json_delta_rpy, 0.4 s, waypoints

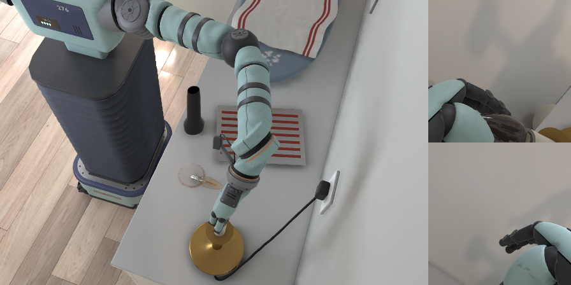R 369 -114 462, 29 96 -3, 94 -29 -19, 81, tips 13 -10 103, 18 89 104, 3 90 105. L 488 589 298, -1 0 -100, -99 16 1, 26, tips 12 -19 104, 20 -57 106, 5 -58 105. Camera 766 621 1145, -46 -10 -88, -29 96 4

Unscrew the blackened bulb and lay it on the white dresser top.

{"right": {"position": {"x": 0.2, "y": -0.3, "z": -0.4}}, "left": {"position": {"x": -0.2, "y": 0.1, "z": -2.0}, "rotation": {"roll": 0.1, "pitch": 0.2, "yaw": 50.7}, "grip": 0.14, "thumb": {"thumb_x": 2.0, "thumb_y": -14.0, "thumb_z": -3.0}, "index": {"index_x": -0.8, "index_y": 8.5, "index_z": -2.1}, "middle": {"middle_x": 0.0, "middle_y": 6.0, "middle_z": -2.0}}}
